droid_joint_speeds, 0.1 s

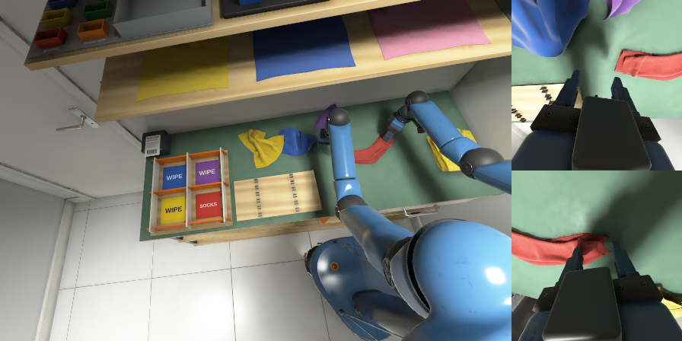R joints -7 38 44 3 -85 -33, 629 -137 28, -5 5 -100, 64 -77 -7, 56. L joints -4 23 83 0 -106 -10, 570 181 97, 0 0 -100, -25 -97 0, 60. Torso joints 706. Base. Camera 112 444 1044, 39 6 -92, -11 -99 -11

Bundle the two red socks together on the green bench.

[0.00, 0.03, -0.14, 0.00, 0.11, -0.01, 0.40, 0.06, 0.02, -0.05, 0.02, 0.02, -0.01, 0.36, 0.000, 0.000, 0.000, 0.00]
